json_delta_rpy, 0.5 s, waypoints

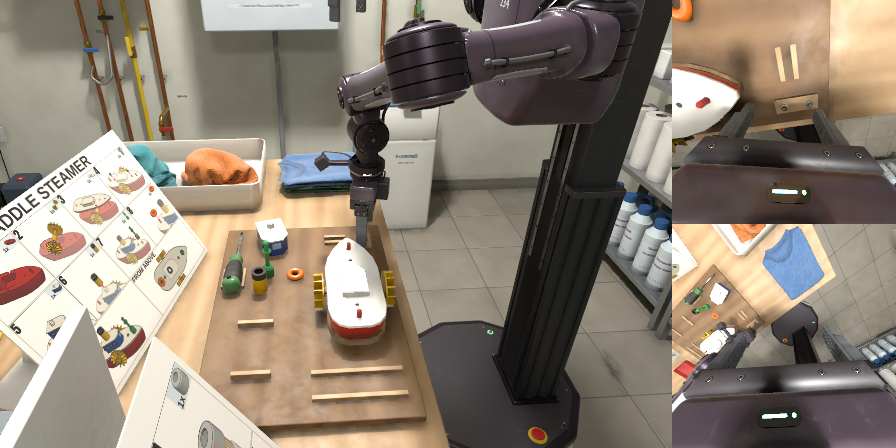R 396 -152 437, 0 0 -100, -53 -85 0, 110. L 380 89 58, 0 0 -100, -25 -97 0, 86. Base. Camera 498 950 615, -6 -84 -53, -100 7 0

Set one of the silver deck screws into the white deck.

{"right": {"rotation": {"roll": -0.1, "pitch": 0.0, "yaw": 0.0}}, "left": {"position": {"x": -2.3, "y": 0.8, "z": -8.2}, "rotation": {"roll": 0.0, "pitch": 0.1, "yaw": 0.0}, "grip": 0.21}}
